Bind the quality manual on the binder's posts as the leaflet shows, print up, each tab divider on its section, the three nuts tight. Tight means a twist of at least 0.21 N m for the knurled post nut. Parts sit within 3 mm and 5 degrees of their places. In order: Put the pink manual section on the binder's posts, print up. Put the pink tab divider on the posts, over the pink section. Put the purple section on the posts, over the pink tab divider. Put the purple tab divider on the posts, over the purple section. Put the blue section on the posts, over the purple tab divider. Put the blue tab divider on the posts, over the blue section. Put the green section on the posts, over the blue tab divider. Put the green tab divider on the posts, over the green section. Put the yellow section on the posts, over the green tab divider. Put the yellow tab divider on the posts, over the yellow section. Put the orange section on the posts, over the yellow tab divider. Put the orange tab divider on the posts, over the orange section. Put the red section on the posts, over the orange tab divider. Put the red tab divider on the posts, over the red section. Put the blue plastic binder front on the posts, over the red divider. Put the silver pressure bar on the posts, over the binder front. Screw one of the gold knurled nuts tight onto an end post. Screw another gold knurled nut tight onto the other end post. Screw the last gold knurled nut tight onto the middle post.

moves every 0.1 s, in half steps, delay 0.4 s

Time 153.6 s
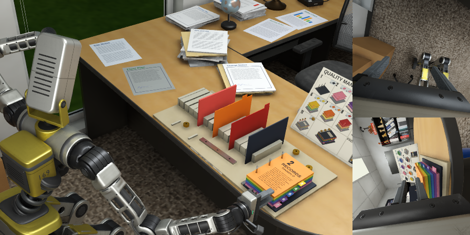C536 R588783526579505561498600494022e482814510 L373767674500600500576500435110e305726654

R431492577463492502500
R434492580463492498500
R439492579464490492500
R446492579467490485500
R455494578470490479500e524468489
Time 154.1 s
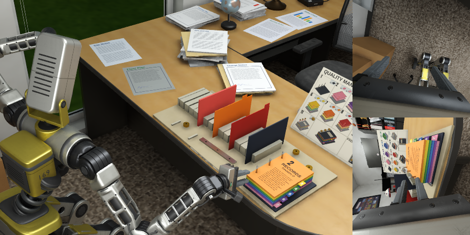C536 R567780547573533559492591458022e478814503 L373767674500600500576500435110e305726654

R463494576472490475500
R471496570477490472500
R478496566482490469500
R483498563484490467500
R483498563483490466500
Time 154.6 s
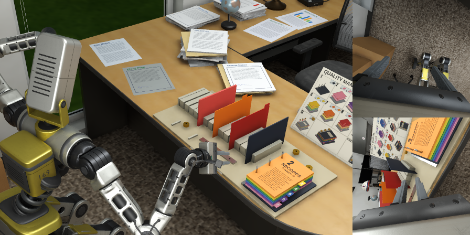C536 R553779566573544552502575434022e483807500 L373767674500600500576500435110e305726654

R483498563483490466500
R483498563484488467500
R484498565482488469500
R484498565482490469500
R481498564484490467500
